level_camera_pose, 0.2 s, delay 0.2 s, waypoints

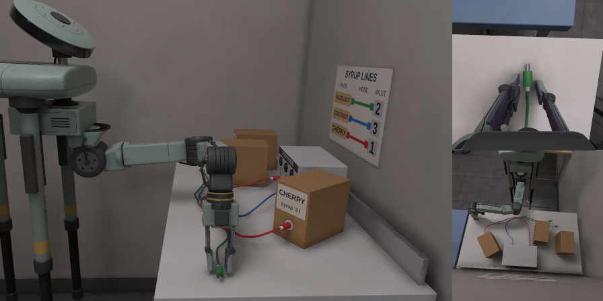R 6 477 769, 3 97 -22, -99 0 -11, 30. Base. Camera 500, 1 25 97, 100 -5 0
R501619442503597478401500489030 B500500500

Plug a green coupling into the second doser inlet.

hold
